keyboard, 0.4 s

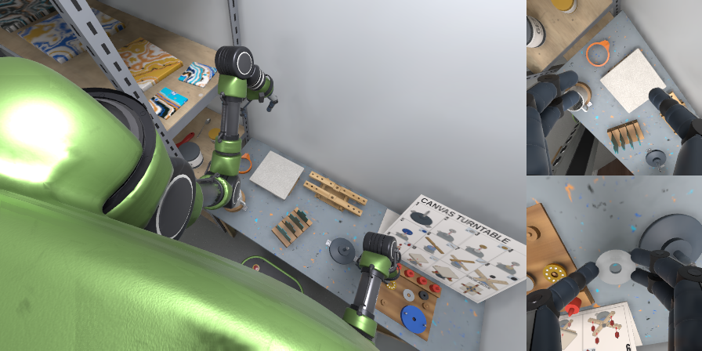R 396 879 54, 1 100 0, -71 1 70, 32, tips 0 -25 145, 12 25 146, -12 24 146. L -23 568 557, -9 98 19, 97 5 22, 74, tips 0 46 145, 12 -45 147, -12 -45 147. Base. Camera 979, 0 89 46, 100 0 0

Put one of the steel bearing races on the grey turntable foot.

R> a37 r5 w55 q8 x15
